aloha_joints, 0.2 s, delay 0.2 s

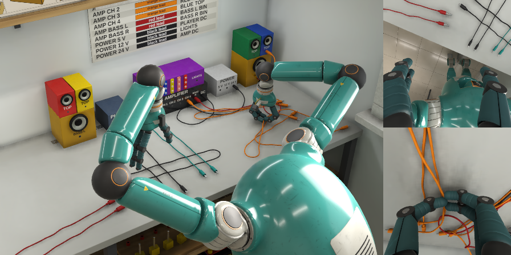R joints 95 126 -66 120 101 -82 17, 377 -498 14, 4 -17 -99, 100 9 2, 0, tips 0 -8 130, 12 3 131, -12 3 131. L joints 157 74 -73 105 -47 113 -14, 373 167 258, 0 0 -100, 0 -100 0, 126, tips 0 75 145, 12 -74 147, -12 -74 147. Torso joints 325. Base. Camera -484 1176 1231, 48 -67 -56, -81 -59 2
[2.736, 1.297, -1.275, 1.838, -0.814, 1.968, -0.245, 1.00, 0.000, 0.075, 0.145, 0.012, -0.074, 0.147, -0.012, -0.074, 0.147, 1.651, 2.197, -1.149, 2.099, 1.759, -1.433, 0.289, 0.00, 0.000, -0.008, 0.130, 0.012, 0.003, 0.131, -0.012, 0.003, 0.131, 0.325, 0.000, 0.000, 0.000]

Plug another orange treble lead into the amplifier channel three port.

[2.735, 1.296, -1.275, 1.837, -0.814, 1.968, -0.245, 1.00, 0.000, 0.075, 0.145, 0.012, -0.074, 0.147, -0.012, -0.074, 0.147, 1.706, 2.260, -1.051, 2.028, 1.833, -1.497, 0.203, 0.00, 0.000, -0.001, 0.125, 0.012, -0.004, 0.127, -0.012, -0.002, 0.128, 0.326, 0.000, 0.000, 0.000]
